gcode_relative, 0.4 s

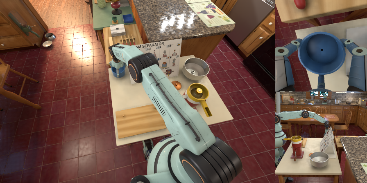R 669 271 52, 20 8 -98, -57 -80 -18, 109, tips 0 -62 147, 54 31 147, -54 32 147. Base. Camera 37 200 794, 47 -7 -88, -15 -99 0

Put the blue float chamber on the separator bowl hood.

G91 G1 X0.3 Y0.0 Z66.6 A0.0 B0.0 C0.0 S94.1
